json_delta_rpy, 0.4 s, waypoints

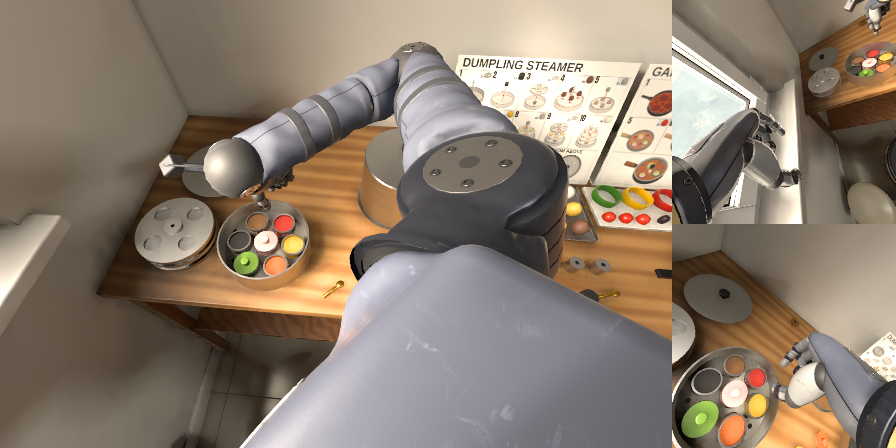R 407 -288 1045, 0 0 -100, 48 -87 1, 16, tips 15 25 124, 15 69 125, 6 43 69, -10 41 62, -22 40 56. L 421 261 1255, 0 0 -100, -77 63 0, 40, tips 15 -9 124, 15 -84 126, 6 -44 74, -10 -40 66, -21 -39 59. Base. Head -56 58. Camera 90 -56 1529, 30 -44 -85, -83 -56 0

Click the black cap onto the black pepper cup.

{"right": {"position": {"x": -26.8, "y": -112.7, "z": 30.8}, "rotation": {"roll": 0.4, "pitch": 0.2, "yaw": -16.4}, "thumb": {"thumb_x": -0.1, "thumb_y": 0.3, "thumb_z": 0.0}, "index": {"index_x": -0.2, "index_y": -0.3, "index_z": -0.1}, "middle": {"middle_x": 0.0, "middle_y": -0.3, "middle_z": 3.2}, "ring": {"ring_x": 0.0, "ring_y": -0.4, "ring_z": 3.3}, "little": {"little_x": 0.1, "little_y": -0.1, "little_z": 3.1}}, "left": {"position": {"x": -0.7, "y": -0.3, "z": -0.1}, "thumb": {"thumb_x": 0.0, "thumb_y": -0.1, "thumb_z": 0.0}, "index": {"index_x": 0.0, "index_y": 0.6, "index_z": 0.0}, "middle": {"middle_x": 0.0, "middle_y": 0.0, "middle_z": 0.1}, "ring": {"ring_x": 0.0, "ring_y": 0.1, "ring_z": -0.4}, "little": {"little_x": 0.2, "little_y": 0.0, "little_z": 0.0}}, "base": {"forward": -0.1, "left": 0.0, "turn_left": 0.0}}
